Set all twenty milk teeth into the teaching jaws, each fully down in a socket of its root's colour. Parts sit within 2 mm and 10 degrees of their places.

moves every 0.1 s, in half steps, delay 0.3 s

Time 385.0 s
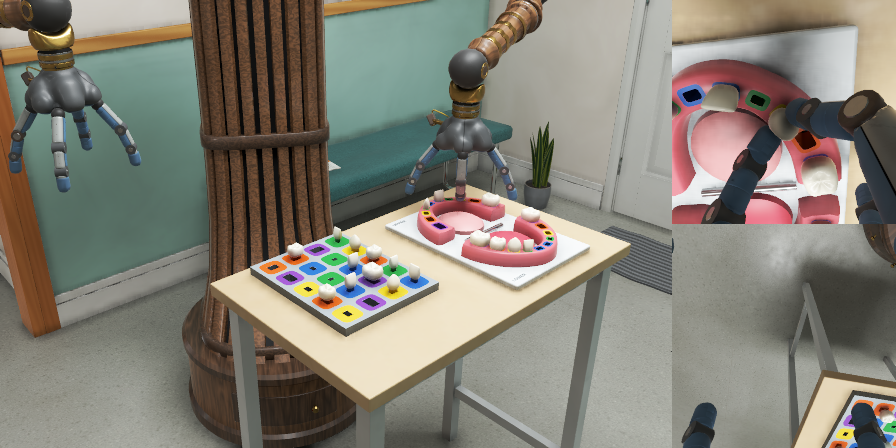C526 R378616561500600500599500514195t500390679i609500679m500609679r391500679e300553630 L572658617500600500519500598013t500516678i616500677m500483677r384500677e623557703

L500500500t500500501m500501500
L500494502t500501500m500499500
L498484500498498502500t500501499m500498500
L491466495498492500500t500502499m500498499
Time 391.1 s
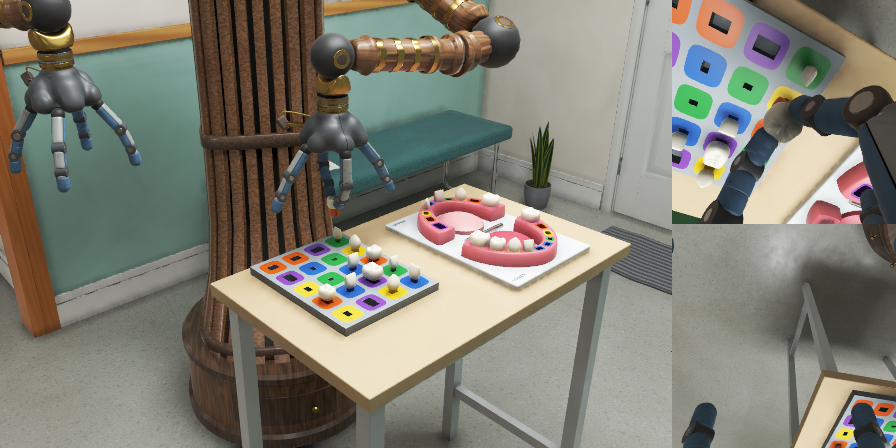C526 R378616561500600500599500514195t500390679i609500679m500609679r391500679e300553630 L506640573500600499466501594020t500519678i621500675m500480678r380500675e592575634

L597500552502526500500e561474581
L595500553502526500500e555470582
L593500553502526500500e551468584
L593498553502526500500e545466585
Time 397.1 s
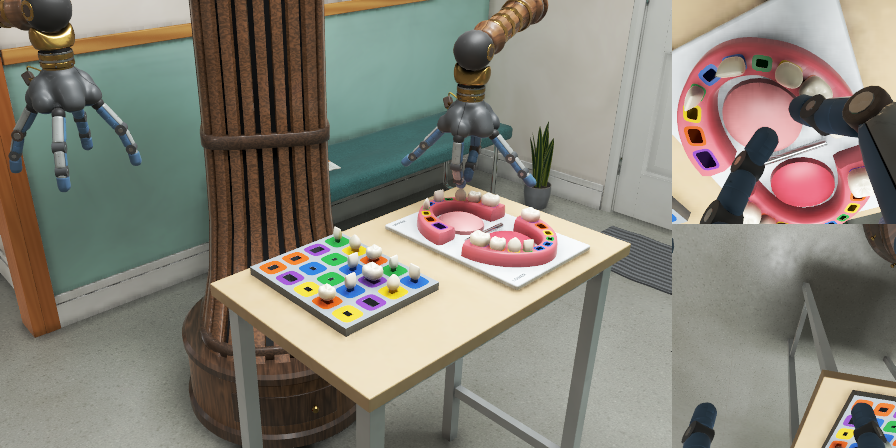C526 R378616561500600500599500514195t500390679i609500679m500609679r391500679e300553630 L571647610500600500550500587020t500519678i643500660m500480678r354500657e624554697

L417498464500512500500t500502502i503500497m500497502r498500499e474514405
L417498464500512500500t500505503i505500496e470518409
L415498464498510500500i505500496e465520412
L417500464498510500500i505500496e461518414
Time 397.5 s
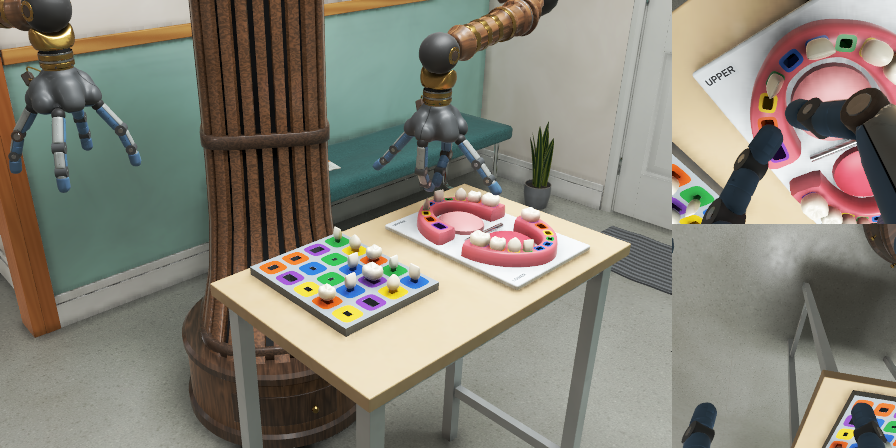C526 R378616561500600500599500514195t500390679i609500679m500609679r391500679e300553630 L550647600500600500558500582003t500512675i640500663m500490674r358500661e619559673

L417500464500512502500i504500496e455516413
L415500464500512502500
L417500464498510500500i503500498
L417502464498510500500i505500496
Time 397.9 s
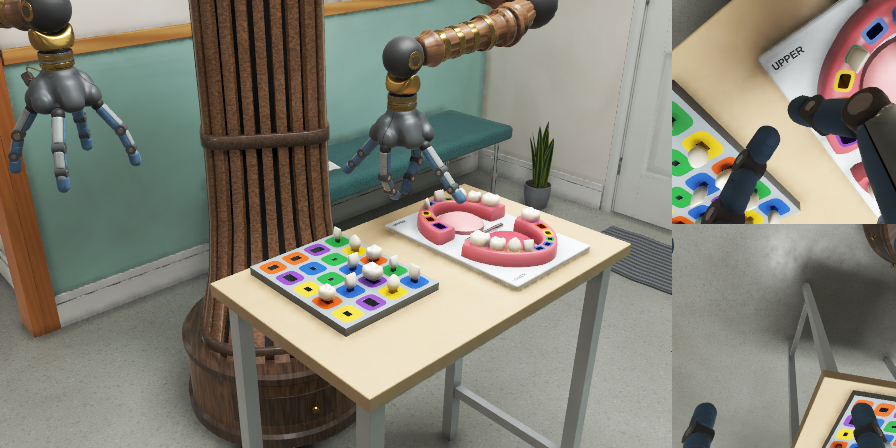C526 R378616561500600500599500514195t500390679i609500679m500609679r391500679e300553630 L533647593501600500563500577017t500518679i644500660m500482679r355500659e613562658

L421508466498512500500i503500497
L426516469498512500500e445510434
L442520475498510502500
L466526486500508502500
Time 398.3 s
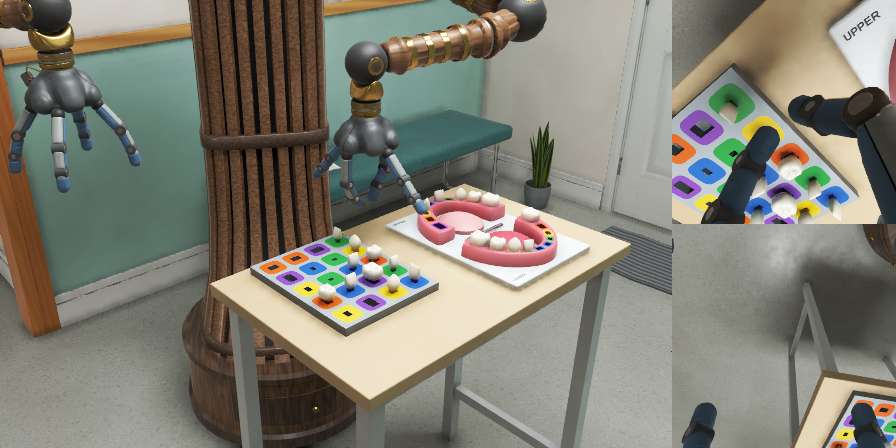C526 R378616561500600500599500514195t500390679i609500679m500609679r391500679e300553630 L515647584500600501570499572018t500519679i645500658m500481679r355500659e602565640

L487522496500506502500
hold
L502500502498500500500
hold
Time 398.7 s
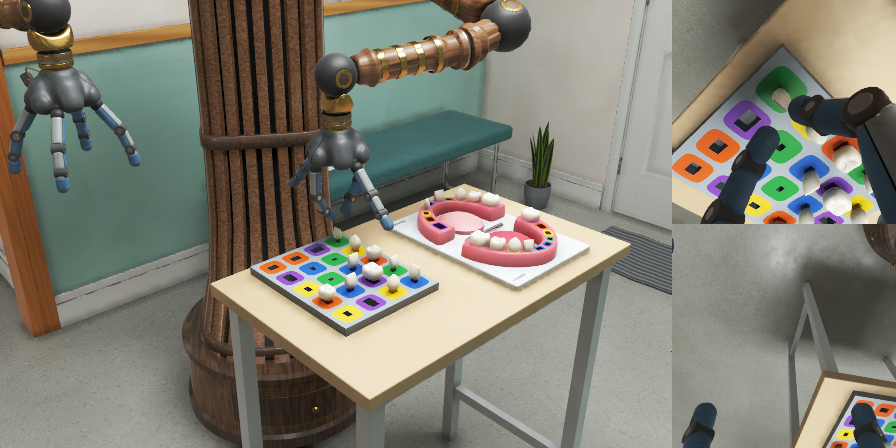C526 R377616561500600500599500514195t500390679i609500679m500609679r391500679e300553630 L502652578500600501575499566018t500518679i646500657m500481679r355500659e592568629

hold
hold
hold
L504498503
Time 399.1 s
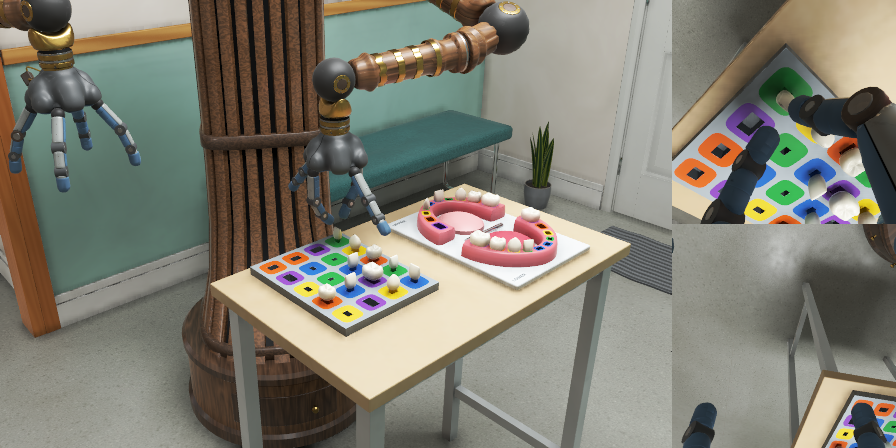C526 R378616561500600500599500514195t500390679i609500679m500609679r391500679e300553630 L501653578500600500576500565018t500518679i646500657m500481679r355500659e591569629

L506498503
L504500501
hold
hold
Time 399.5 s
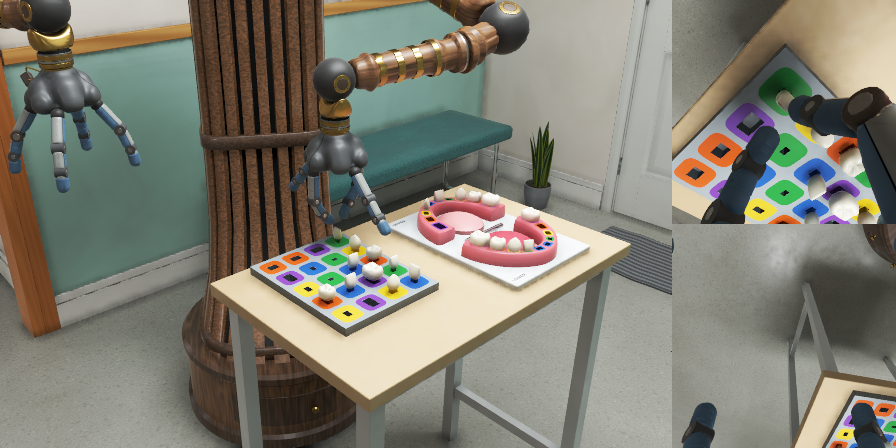C526 R378616561500600500599500514195t500390679i609500679m500609679r391500679e300553630 L502653578500600500576500565018t500518679i646500657m500481679r355500659e591569629

L500520502
L500538502
L500538502
L500528502
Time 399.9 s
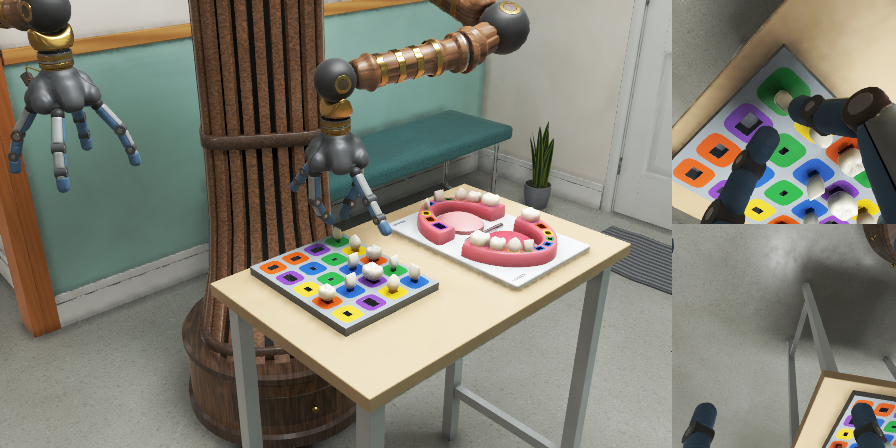C526 R378616561500600500599500514195t500390679i609500679m500609679r391500679e300553630 L502655578500600501576500565018t500518679i646500657m500481679r355500659e591570629

L502514504
L502504504
hold
L500498502
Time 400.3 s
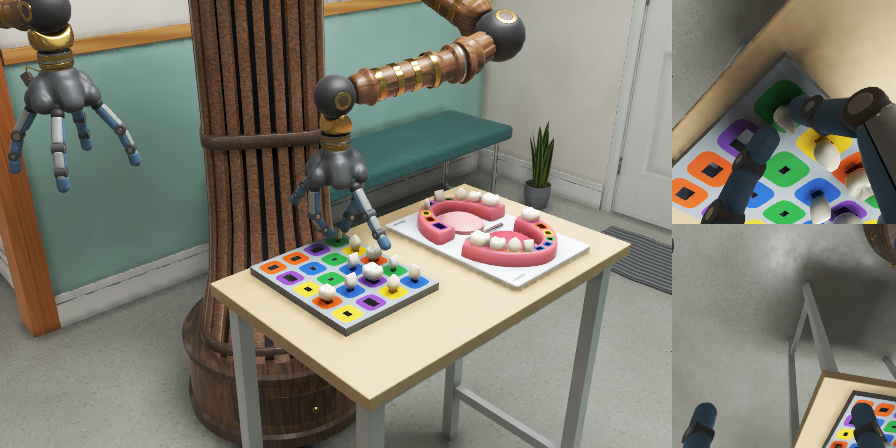C526 R378616561500600500599500514195t500390679i609500679m500609679r391500679e300553630 L501661578500600501576499565018t500518679i646500657m500481679r355500659e590573630

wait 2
L502500502t500495500m500505500
L502502502
L500502502t500495500m500505500
Lt500495500m500505500
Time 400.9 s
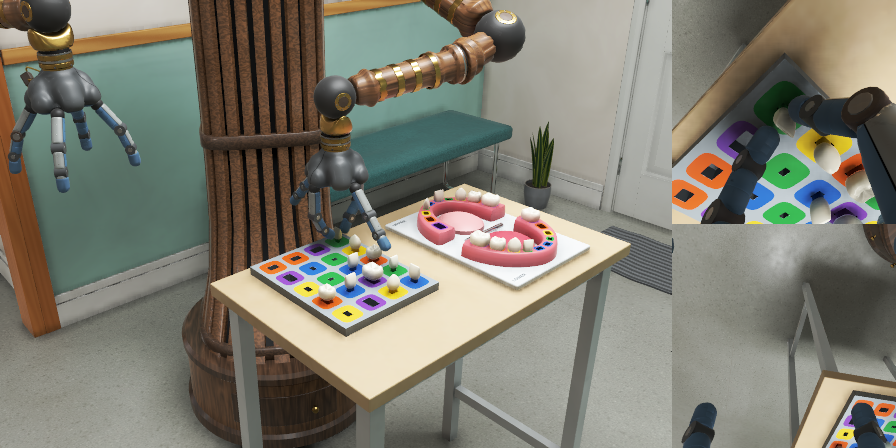C526 R378616561500600500599500514195t500390679i609500679m500609679r391500679e300553630 L502662578500600500576500565016t500518679i646500657m500482679r355500659e590573630

Lt500499499m500502498
L502498502t500496497i496500503m500508495r501500500
L502490502t500492494i493500506m500513491r505500504
L502478502498502500500t500490494i492500506m500514492r508500507e503484494
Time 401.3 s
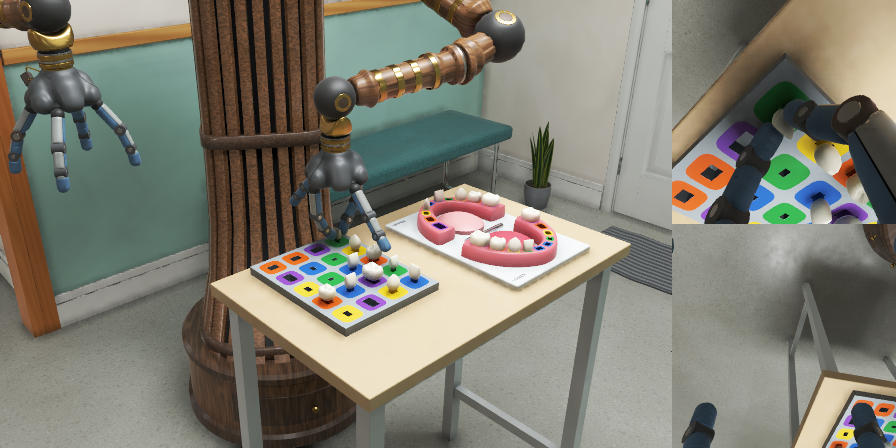C526 R378616561500600500599500514195t500390679i609500679m500609679r391500679e300553630 L501662578500600500576500565008t500513679i646500657m500486680r355500659e590573630

L502458502498508500500t500491495i492500506r507500506e507472489
L506438501500512500500i492500506r506500504e513462490
L526426501502518500500i492500505r505500504e524452499
L554426495500520500500i492500505r503500502e538444513
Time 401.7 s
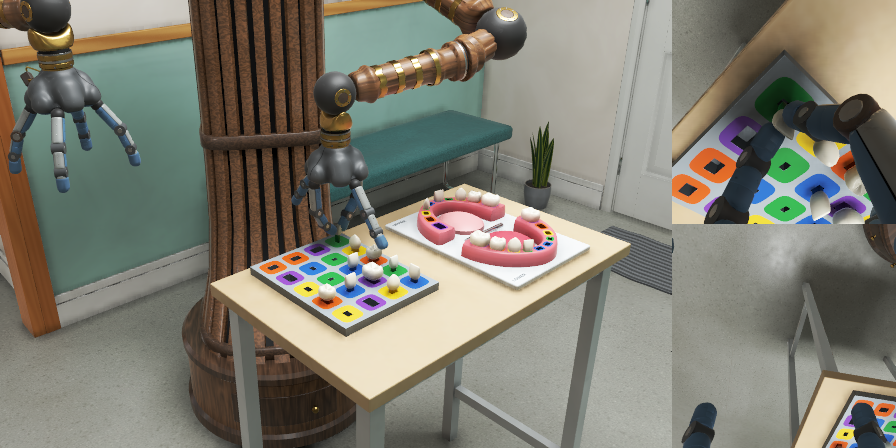C526 R378616561500600500599500514195t500390679i609500679m500609679r391500679e300553630 L502657578500600499578500563006t500512678i638500664m500487678r364500666e591570630

L576444492500522502500i492500505
L594466490502522500500i492500505
L601484489502522500500i492500504r501500501
L601494489500522500500i491500504r502500501e542470549
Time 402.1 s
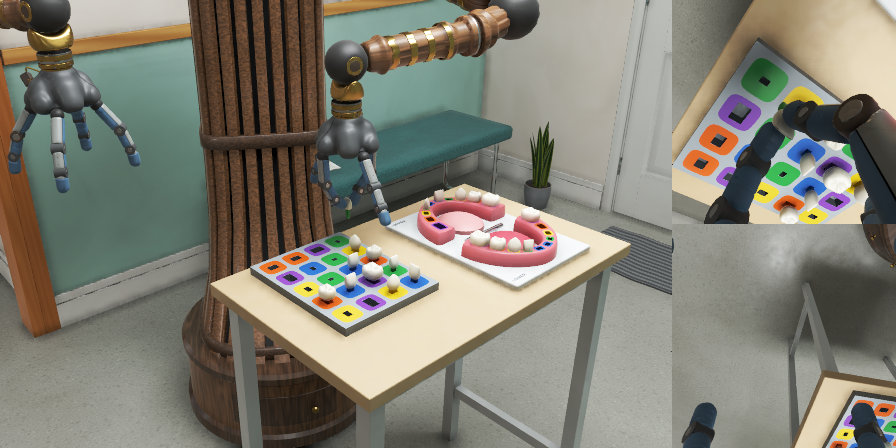C526 R378616561500600500599500514195t500390679i609500679m500609679r391500679e300553630 L512642577500600500586500551006t500512678i628500670m500487678r371500671e599559633

L601500489500522500500i493500504r501500500e538472548
L601500489500522500500e534474546
L601500489500522498500e530478543
L601498489500522498500e527476541
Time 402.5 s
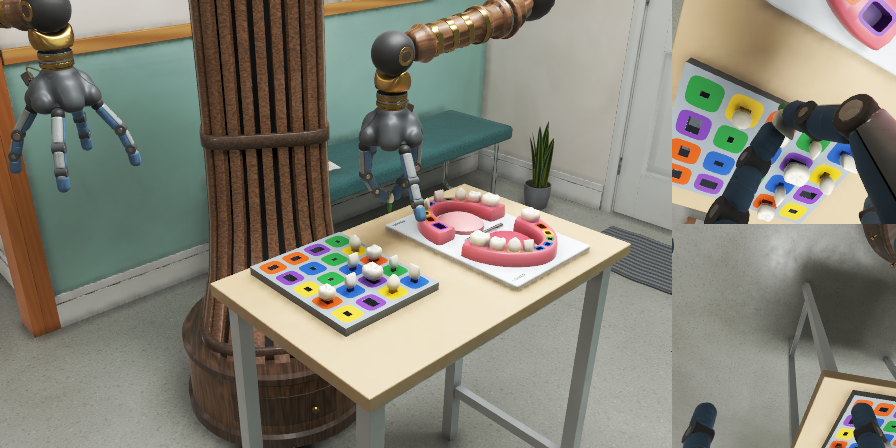C526 R378616561500600500599500514195t500390679i609500679m500609679r391500679e300553630 L534640574499600500594500535006t500512678i618500675m500487678r375500674e609552645

L601498489500522498500e523482537
L601498489500522500500e518486534
L599500489500522500500e516484530
L601498489498522498500e513484527
